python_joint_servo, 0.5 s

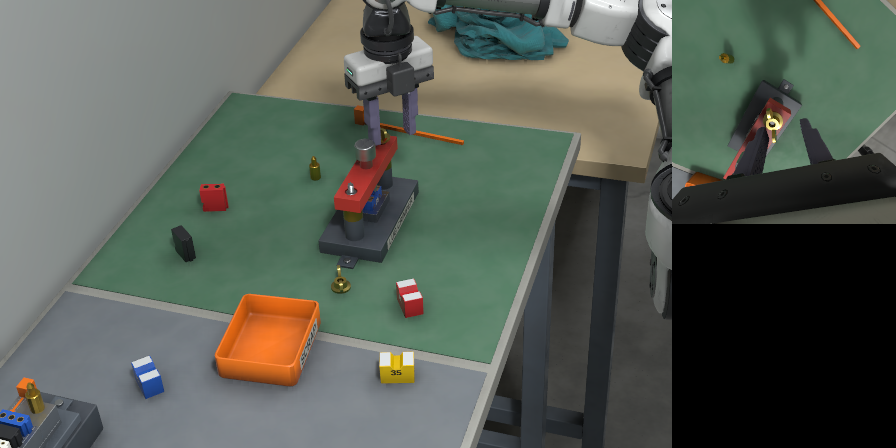R joints 76 107 -76 96 -71 101 -114, 688 -210 118, 0 1 -100, -67 -75 -1, 43. Torso joints 544. Base. Camera 167 994 932, 37 -71 -59, -91 -40 -8
arm.servo_j([1.329, 1.870, -1.322, 1.676, -1.236, 1.771, -1.994])
arm.gripper.move(0.043)
torso.move(0.544)
base.move(0.000, 0.000, 0.000)

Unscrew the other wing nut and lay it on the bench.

arm.servo_j([1.280, 1.872, -1.342, 1.615, -1.249, 1.775, -2.010])
